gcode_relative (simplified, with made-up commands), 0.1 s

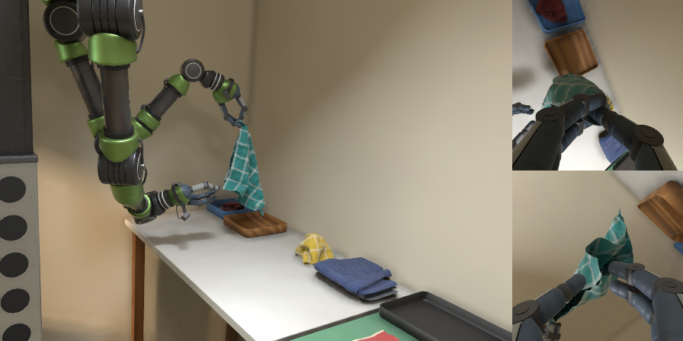R 494 30 990, 99 -9 4, 10 70 -71, 25, tips 0 -22 145, 12 20 147, -12 21 147. L 600 60 1222, 51 -1 -86, 76 -47 45, 0, tips 0 -1 144, 12 1 145, -12 -5 148. Base. Camera -226 -1282 1376, 55 81 -20, 83 -55 6

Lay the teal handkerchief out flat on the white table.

T1 G91 G1 X0.0 Y0.0 Z0.0 A-0.3 B0.1 C0.1 S25.0
